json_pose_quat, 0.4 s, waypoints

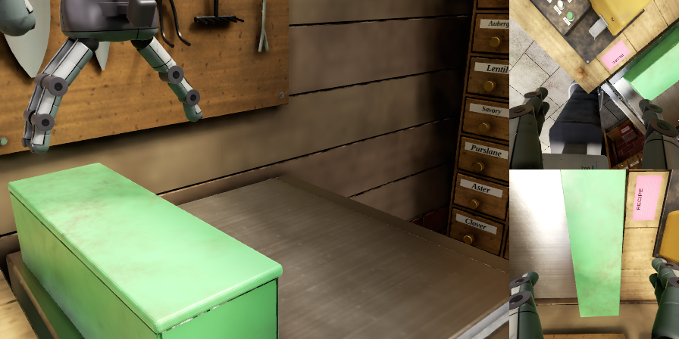R 542 -416 225, 1 1 -100, 68 73 1, 126, tips 0 -87 138, 12 86 139, -12 86 139. L 481 -90 349, 0 0 -100, 0 -100 0, 126, tips 0 75 145, 12 -74 147, -12 -74 147. Camera 338 58 348, 13 -94 -33, -99 -13 -2
{"right": {"position": [0.542, -0.416, 0.225], "rotation": [0.003, 0.364, 0.931, 0.004], "gripper": 0.126, "thumb": [0.000, -0.087, 0.138], "index": [0.012, 0.086, 0.139], "middle": [-0.012, 0.086, 0.139]}, "left": {"position": [0.481, -0.090, 0.349], "rotation": [0.001, -1.000, 0.000, 0.001], "gripper": 0.126, "thumb": [0.000, 0.075, 0.145], "index": [0.012, -0.074, 0.147], "middle": [-0.012, -0.074, 0.147]}}

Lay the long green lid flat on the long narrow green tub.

{"right": {"position": [0.538, -0.415, 0.233], "rotation": [0.000, 0.364, 0.931, 0.003]}, "left": {"position": [0.482, -0.091, 0.348]}}
